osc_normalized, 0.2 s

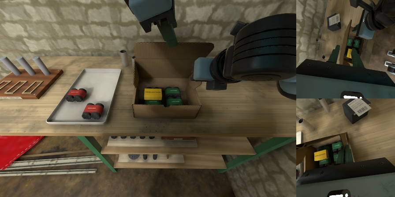R 540 -149 973, 70 1 -72, -1 -100 -3, 2. L 501 -32 1117, 48 -41 -78, -86 -3 -51, 37. Base. Head 3 46. Camera 228 4 1195, 69 4 -72, 5 -100 0

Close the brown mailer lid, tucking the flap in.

[0.000, 0.000, 0.000, 0.000, 0.000, 0.000, 1.00, 0.024, 0.003, -0.047, 0.000, 0.000, 0.000, 0.39, 0.000, 0.000, 0.000, 0.000, 0.000]
